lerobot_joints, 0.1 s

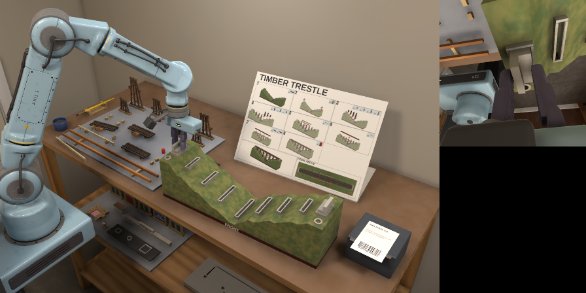R joints 25 20 -9 107 -20 70 -56, 424 -241 164, -12 0 -99, 6 -100 -1, 20. Torso joints 512. Base. Camera -320 -1016 851, 64 53 -55, 63 -78 -2
{"j1.pos": 25.2, "j2.pos": 19.5, "j3.pos": -8.6, "j4.pos": 106.5, "j5.pos": -20.2, "j6.pos": 70.4, "j7.pos": -56.0, "grip.pos": 27, "t1.pos": 511.7, "forward.pos": 0.0, "left.pos": 0.0, "turn_left.pos": 0.0}

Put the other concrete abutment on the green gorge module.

{"j1.pos": 24.9, "j2.pos": 18.2, "j3.pos": -8.6, "j4.pos": 105.1, "j5.pos": -21.5, "j6.pos": 73.8, "j7.pos": -56.7, "grip.pos": 27, "t1.pos": 511.7, "forward.pos": 0.0, "left.pos": -0.2, "turn_left.pos": 0.0}
